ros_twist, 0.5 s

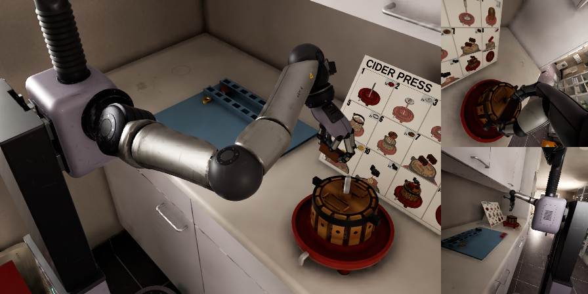R 410 -407 218, 2 13 -99, 2 -99 -13, 46, tips 13 9 105, 20 68 105, 5 67 105, -9 37 46. Base. Camera -233 -891 868, 46 63 -63, 78 -63 -7

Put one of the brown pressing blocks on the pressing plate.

twist: {linear: {x: -0.038, y: -0.051, z: -0.003}, angular: {x: 0.01, y: 0.04, z: -0.02}}
gripper: {position: 0.031}
thumb: {thumb_x: -0.002, thumb_y: 0.002, thumb_z: -0.002}
index: {index_x: 0.000, index_y: 0.000, index_z: 0.000}
middle: {middle_x: 0.000, middle_y: 0.000, middle_z: 0.000}
ring: {ring_x: 0.000, ring_y: 0.000, ring_z: 0.000}
cmd_vel: {linear: {x: 0.000, y: 0.000}, angular: {z: 0.000}}
